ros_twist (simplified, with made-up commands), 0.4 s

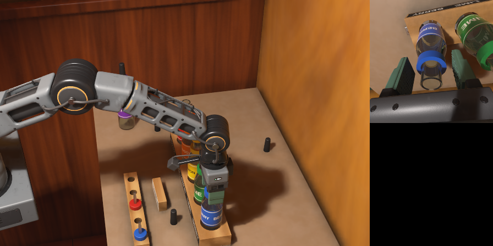R 611 -221 171, 1 0 -100, 18 98 0, 61. Base. Camera 185 -1098 1178, 29 72 -63, 93 -37 0

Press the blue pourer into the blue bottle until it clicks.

twist: {linear: {x: 0.000, y: 0.000, z: 0.016}, angular: {x: 0.00, y: 0.00, z: 0.00}}
gripper: {position: 0.064}
cmd_vel: {linear: {x: 0.000, y: 0.000}, angular: {z: 0.000}}
